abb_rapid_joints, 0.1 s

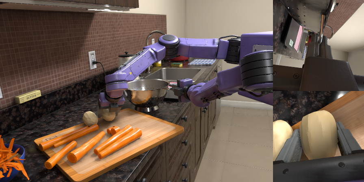R joints 101 35 61 71 35 110 92, 627 -381 48, 8 -64 -77, -100 -3 -8, 64. L joints 94 -16 65 89 140 -32 -113, 311 -370 122, 5 -100 -5, 4 -5 100, 6. Torso joints 771. Camera 812 563 402, -31 -91 -27, -94 34 -6
T_ROB_R: MoveAbsJ [100.8,34.8,61.0,71.2,34.8,110.2,91.6], vmax, fine, tool0;
T_ROB_R: g_MoveTo 63.8;
T_ROB_L: MoveAbsJ [93.6,-16.3,65.2,88.9,140.3,-32.0,-113.2], vmax, fine, tool0;
T_ROB_L: g_MoveTo 5.6;
Set_torso [770.7];

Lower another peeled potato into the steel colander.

T_ROB_R: MoveAbsJ [106.1,39.9,60.8,78.8,35.0,110.6,88.0], vmax, fine, tool0;
T_ROB_R: g_MoveTo 59.0;
T_ROB_L: MoveAbsJ [93.8,-16.5,65.1,88.9,141.1,-32.3,-113.6], vmax, fine, tool0;
T_ROB_L: g_MoveTo 5.0;
